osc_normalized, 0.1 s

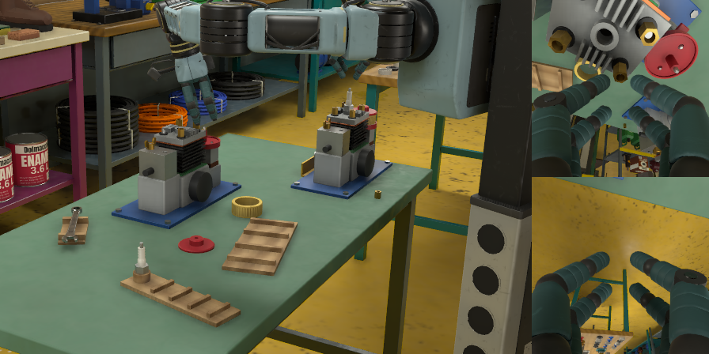R 548 -247 220, 16 -25 -96, 84 54 0, 19, tips 19 -18 131, 19 17 131, -19 17 131, -19 -17 131. L 504 280 194, -19 -22 -96, 76 -65 0, 18, tips 19 17 131, 19 -18 131, -19 -17 131, -19 17 131. Base. Camera -837 1414 648, 67 -67 -32, -69 -72 3

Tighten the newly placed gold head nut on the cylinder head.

[0.000, 0.000, 0.000, 0.000, 0.000, 0.000, 0.67, 0.000, 0.000, 0.000, 0.000, 0.000, 0.000, 0.000, 0.000, 0.000, 0.000, 0.000, 0.000, 0.023, -0.004, 0.000, -0.004, -0.002, 0.348, 0.67, 0.000, 0.000, 0.000, 0.000, 0.000, 0.000, 0.000, 0.000, 0.000, 0.000, 0.000, 0.000, 0.000, 0.000, 0.000]
